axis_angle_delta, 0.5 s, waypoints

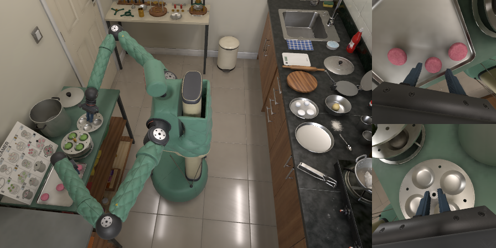R 633 -11 810, 20 46 -87, 92 -40 1, 19. L 590 438 828, 0 0 -100, -70 -71 0, 58. Base. Camera -198 1069 2274, 7 -60 -80, -100 -9 -2

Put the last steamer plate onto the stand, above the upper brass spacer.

right position: 0.0 0.1 5.5; gripper: 0.0
left position: 0.0 0.0 0.0
base: 0.0 0.0 0.0
